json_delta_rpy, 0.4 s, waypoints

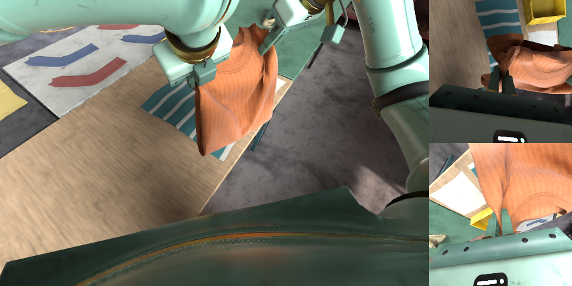R 490 -219 1154, 34 30 -89, -43 89 13, 7. L 413 -30 1151, 46 2 -89, 30 -94 14, 7. Base. Camera 120 -14 1389, 48 -10 -87, -20 -98 0

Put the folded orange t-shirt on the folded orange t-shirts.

{"right": {"position": {"x": 9.3, "y": -38.6, "z": -0.1}, "rotation": {"roll": -0.3, "pitch": 1.5, "yaw": 10.4}, "grip": 0.05}, "left": {"position": {"x": -24.2, "y": -55.9, "z": 1.0}, "rotation": {"roll": -0.6, "pitch": 1.9, "yaw": 10.4}, "grip": 0.05}, "base": {"forward": 0.2, "left": -0.1, "turn_left": 0.0}}
